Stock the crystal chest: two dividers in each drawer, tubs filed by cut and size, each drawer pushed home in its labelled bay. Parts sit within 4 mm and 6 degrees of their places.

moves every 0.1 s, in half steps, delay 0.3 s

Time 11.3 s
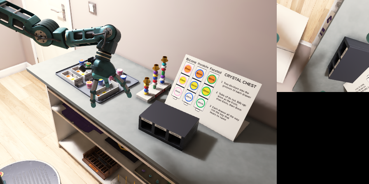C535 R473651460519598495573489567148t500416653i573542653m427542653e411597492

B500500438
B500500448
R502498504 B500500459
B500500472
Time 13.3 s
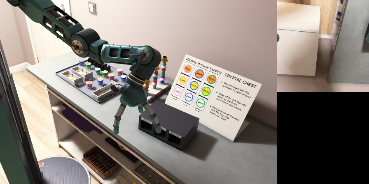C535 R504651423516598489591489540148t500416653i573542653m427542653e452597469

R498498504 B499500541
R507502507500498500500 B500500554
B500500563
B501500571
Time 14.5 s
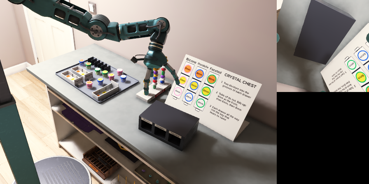C535 R526651494520598499562488577148t500416653i573542653m427542653e460597510

B500500529
R500500496 B500500515
R501500494
hold
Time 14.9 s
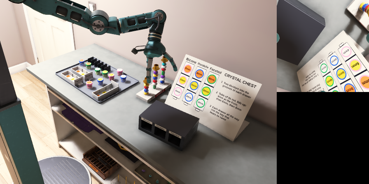C535 R526651518520598502550488586148t500416653i573542653m427542653e458597527

R501500498
hold
hold
R499500502
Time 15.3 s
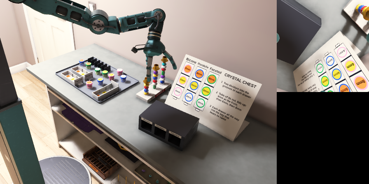C535 R526651519520598502549488586148t500416653i573542653m427542653e458597527

R498508508501502498500t500506500i495497500m505497500
R495516518501504494500t500512500i490494500m510494500
R493530539503506486500t500511500i490494500m510494500
R493544560505510478500t500509500i491495500m509495500
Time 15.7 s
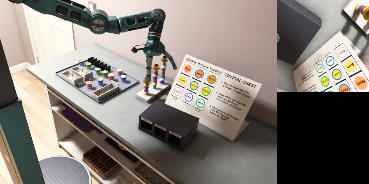C535 R526651519520598502549488586148t500416653i573542653m427542653e458597527

R485556583509516475500t500506500i491495500m509495500
R477562597512522474500t500505500i491495500m509495500
R466564605515526476500t500505500i491495500m509495500
R459560605517528482500t500507500i491495500m509495500
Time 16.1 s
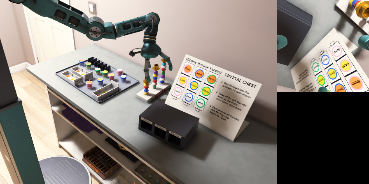C535 R525658528531595503553480583124t500429653i561535653m439535653e453606531

R450552605520530488500t500508500i490495500m510494500
R445546607523532492500t500508500i490494500m510494500
R440538606525534495500t500508500i490494500m510494500
R437532609528534499500t500508500i490494500m510494500
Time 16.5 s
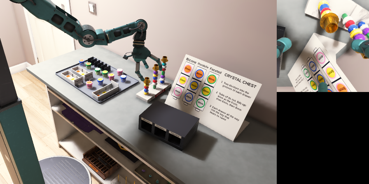C535 R518671550546588505563463568103t500437653i550529653m450529653e441619539

R433522607530534503500t500508500i490494500m510494500
R430516605531534505500t500508500i489494500m511494500
R425508601531534510500t500511500i489494500m511494500
R424502600530532512500t500512500i489493500m511493500
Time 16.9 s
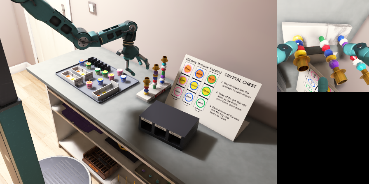C535 R504679576551586510577450540075t500448653i537521653m463521653e430626547

R418496597529530513500t500513500i489493500m511493500
R413494594527530517500t500513499i490494499m510494499
R408494587524528522500t500513499i494497499m506497499
R404492582522526523500t500513500i496498500m504498500
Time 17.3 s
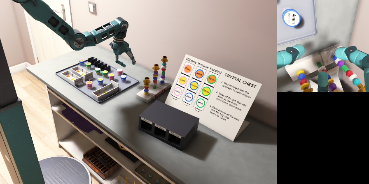C535 R487679597547587516587451509046t500462653i524514653m476514653e422630551

R401492578517526523500t500503500i498499500m502499500
R402490577514526524500t500506497i488493495m512493495
R403490579514526524500t500502500i499500500m501500500
R404490585513528523500t500505499i495497498m505497498
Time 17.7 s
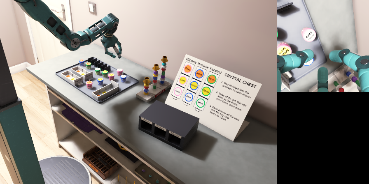C535 R467678614537591520593465485027t500476653i518510653m482510653e415632555

R407490588511530522500t500511496i489493493m511494493
R408488587509532521500t500500501i504502501m496502501
R409490585506534523500t500499502i507504503m493504503
R409492580501536523500
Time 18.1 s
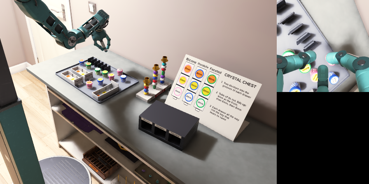C535 R449677630528594521592480466017t500479651i513507651m488507651e410632559

R422494569498534521500
R437496554495530518500
R458496536496522512500
R472498522498514508500
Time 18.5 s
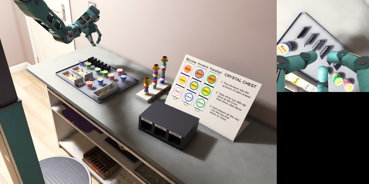C535 R429675647517597517583495444022t500480652i516509652m484509652e405629568

hold
hold
R500500500
R500500500500500500500
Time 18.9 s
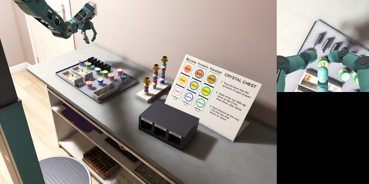C535 R421674654511599512574500433023t500480653i517510652m483510652e402625574

hold
hold
R500508500e500510500
R500524500e500526500
R500542500e500540500
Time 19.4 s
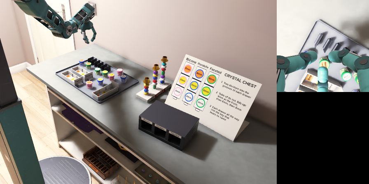C535 R421674654511599512574500432023t500480653i517510652m483510652e402625574

R502552501e500546500
R502558501e499548497
R500550500e499548497
R498544499e498546499
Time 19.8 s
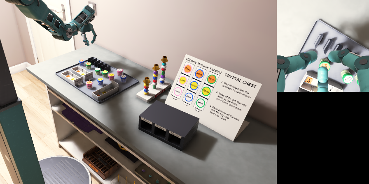C535 R421681654511599512574500433023t500480653i517510652m483510652e402632574

R500540500e500544500
R500532500e500544500
R500516500
hold
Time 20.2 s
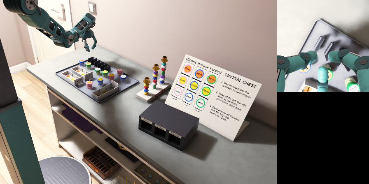C535 R421690654511599512574500433023t500480653i517510652m483510652e402640574

hold
hold
R501500498
hold
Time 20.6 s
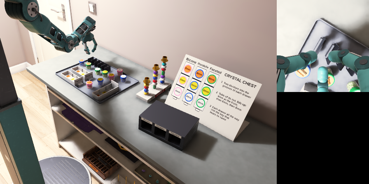C535 R421694654511599512574500432023t500480653i517510652m483510652e402645574

R502508501
R501516503
R501530503500502500500
R500542504
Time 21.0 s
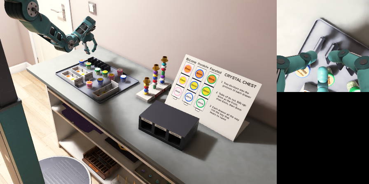C535 R421694654511599512574500433023t500480653i517510652m483510652e402645574

R501548503
R501546503
R502538501
R502526501
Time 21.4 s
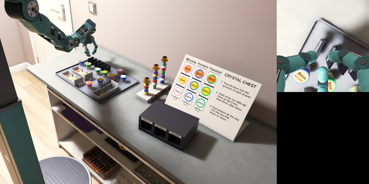C535 R421700654511599512573500432023t500480653i517510652m483510652e402645574

R500512500
hold
hold
R500500500
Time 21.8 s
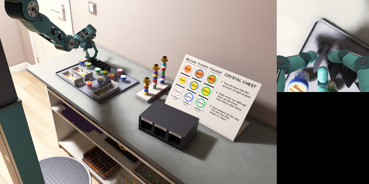C535 R421708655511599512573500432023t500480653i517510652m483510652e402644575

Rt500503500i498499500m502499500
Rt500505500i496497500m504498500
Rt500505500
Rt500505500i495497500m504497500
Rt500505500i495497500m505497500
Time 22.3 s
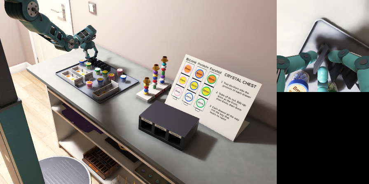C535 R421709655511599512573500432022t500481653i517510653m483510652e402644575

Rt500505500i495497500
Rt500505500i495497500m505497500
Rt500500499i499500500m505497500
Rt500500499i500500499m506497499
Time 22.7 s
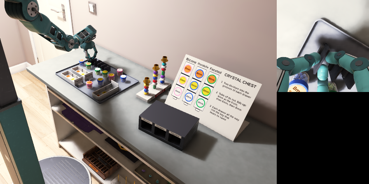C535 R421709655511599512573500432010t500487653i512507653m488507653e402644575

Rt500504498i496498498m503498498
Rt500509497i491495496m506496496
Rt500513495i486492493m510494493
R500498500t500514493i486491491m513492491
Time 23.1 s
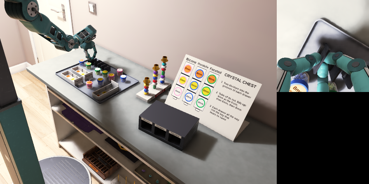C535 R421709655511599512573500432006t500487653i510506653m492504653e402644575

R500490500
R500478500i486492491m513492491
R500456500
R498438495
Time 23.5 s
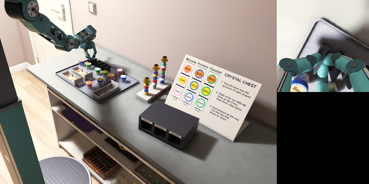C535 R421708655511599512573500432002t500489653i507504652m493504652e402644575

R489440465
R475460428
R466480398
R463492387
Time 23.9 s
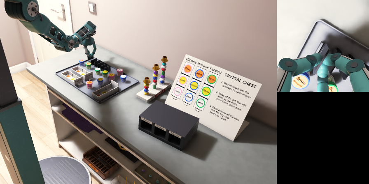C535 R421700654511599513573500432001t500490653i507504652m493504652e402645574

R462500382
R461502386
R469510406
R476520430
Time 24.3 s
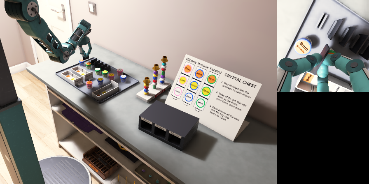C535 R414694633512598513573500432001t500490653i507504652m493504652e394660554

R487528461
R494528486
R501520498
hold
